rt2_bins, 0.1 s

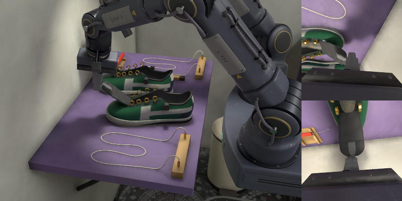R 652 -137 123, 38 -1 -92, 4 100 0, 0. L 566 59 120, 17 -18 -97, 97 20 14, 0. Base. Camera 210 913 645, 18 -82 -54, -98 -22 0

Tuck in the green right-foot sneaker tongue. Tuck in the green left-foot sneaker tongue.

0 118 128 134 129 135 128 255 118 126 135 128 131 128 254 128 128 128
